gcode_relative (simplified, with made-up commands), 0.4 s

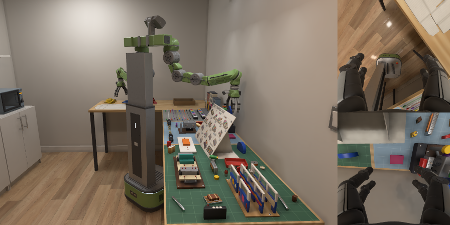R 178 -739 1032, 0 1 -100, 63 78 1, 91, tips 18 -54 147, 18 53 147, -18 53 147, -18 -54 147. L 68 547 1006, 0 0 -100, 100 1 0, 126, tips 18 74 147, 18 -74 147, -18 -74 147, -18 74 147. Base. Camera -1348 -1533 1407, 70 67 -24, 69 -72 0

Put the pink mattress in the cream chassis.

T1 G91 G1 X0.2 Y6.3 Z-76.2 A-0.3 B-0.1 C-3.6 S91.4
